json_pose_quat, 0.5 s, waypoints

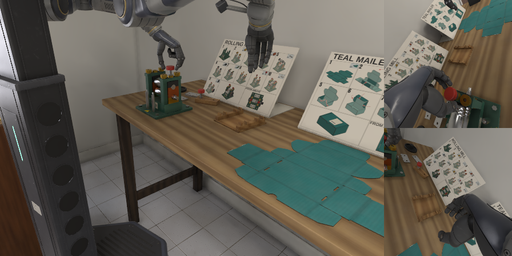R 375 -374 247, 0 0 -100, 94 35 0, 44, tips 15 17 124, 22 76 126, 4 76 126, -13 76 121, -27 78 109. L 409 -15 198, 0 1 -100, -51 86 1, 37, tips 15 -21 124, 24 -73 126, 7 -73 125, -10 -41 65, -21 -39 59. Base. Camera -405 -717 411, 74 54 -41, 59 -81 0
{"right": {"position": [0.375, -0.374, 0.247], "rotation": [0.001, 0.570, 0.822, 0.000], "gripper": 0.044, "thumb": [0.015, 0.017, 0.124], "index": [0.022, 0.076, 0.126], "middle": [0.004, 0.076, 0.126], "ring": [-0.013, 0.076, 0.121], "little": [-0.027, 0.078, 0.109]}, "left": {"position": [0.409, -0.015, 0.198], "rotation": [0.000, 0.267, -0.964, -0.003], "gripper": 0.037, "thumb": [0.015, -0.021, 0.124], "index": [0.024, -0.073, 0.126], "middle": [0.007, -0.073, 0.125], "ring": [-0.010, -0.041, 0.065], "little": [-0.021, -0.039, 0.059]}, "base": [0.000, 0.000, 0.000]}

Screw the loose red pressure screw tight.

{"right": {"index": [0.021, 0.077, 0.126]}, "left": {"position": [0.409, -0.016, 0.198], "rotation": [0.000, 0.645, -0.764, -0.003], "index": [0.024, -0.072, 0.126], "ring": [-0.010, -0.040, 0.066], "little": [-0.021, -0.040, 0.060]}}
